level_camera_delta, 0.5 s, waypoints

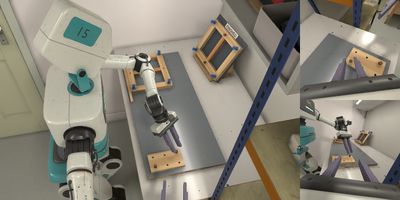R 101 1102 473, 9 21 97, 100 0 -10, 70. L 123 1157 683, 41 84 -36, -66 0 -75, 31. Base. Camera 1230, 0 77 64, 100 0 0

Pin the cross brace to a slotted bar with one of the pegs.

R500500500 L506518493500500499500 B500500500
